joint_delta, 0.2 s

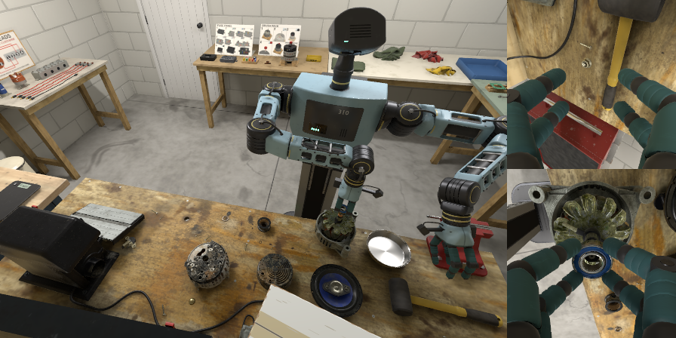R joints 92 -4 -92 92 92 -88 99, 342 119 194, 0 0 -100, 100 -5 0, 19, tips 19 -17 130, 19 18 130, -19 18 130, -19 -17 131. L joints 59 95 -65 128 -121 69 -123, 452 420 201, 48 23 -85, -83 -21 -52, 47, tips 19 32 131, 19 -31 131, -19 -31 131, -19 31 131. Torso joints 826. Base. Camera 932 42 885, -66 -29 -69, -38 93 -3

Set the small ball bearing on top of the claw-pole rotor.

R496499496499496504500485t499506498i500486495m501486495r501515494 L500500500500500499500500i500500500m500500500r500500500 B500500500
